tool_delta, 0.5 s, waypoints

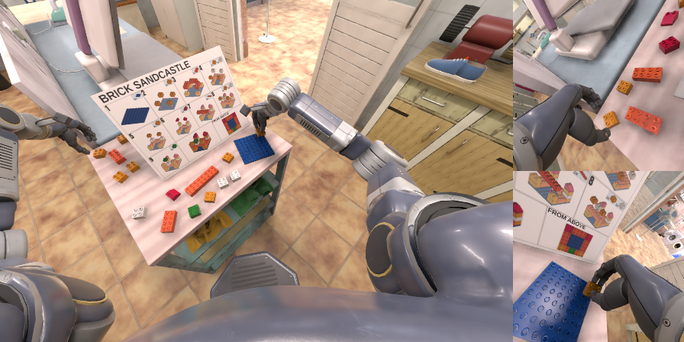R 15 485 512, 0 100 0, -38 0 92, 13, tips 15 32 124, 24 60 124, 6 61 124, -10 43 56, -22 41 51. L -605 475 414, 0 100 0, 25 0 -97, 49, tips 15 -15 124, 24 -78 125, 6 -79 125, -10 -40 66, -22 -39 60. Base. Camera 1389, 0 84 54, 100 0 0

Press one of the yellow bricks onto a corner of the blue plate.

R462427504500500497487t501511497i498496500m499496499r500499500l500500500 L501501499500500500499t500500500i500500500m500500500l500500500 B500500500
